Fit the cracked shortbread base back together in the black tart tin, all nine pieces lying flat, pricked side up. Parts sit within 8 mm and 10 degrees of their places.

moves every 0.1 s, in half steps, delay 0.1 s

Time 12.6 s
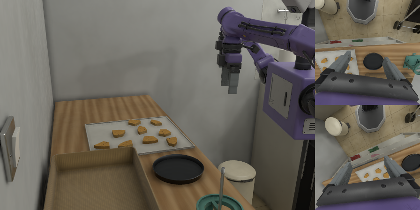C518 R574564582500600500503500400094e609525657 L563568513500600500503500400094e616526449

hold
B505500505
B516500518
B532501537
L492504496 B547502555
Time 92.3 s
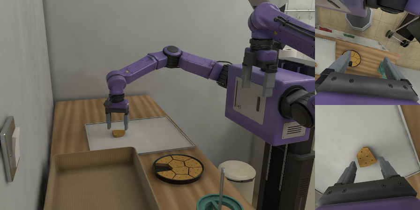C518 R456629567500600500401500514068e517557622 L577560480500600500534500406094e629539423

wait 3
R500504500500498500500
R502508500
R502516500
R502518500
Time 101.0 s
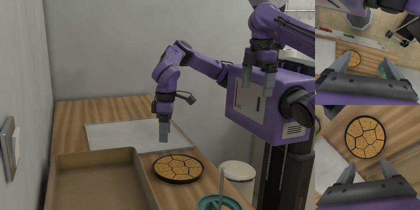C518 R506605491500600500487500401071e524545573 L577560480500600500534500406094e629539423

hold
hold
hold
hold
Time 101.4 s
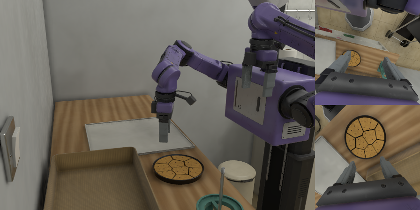C518 R506605491500600500487500401071e524545573 L577560480500600500534500406094e629539423

done
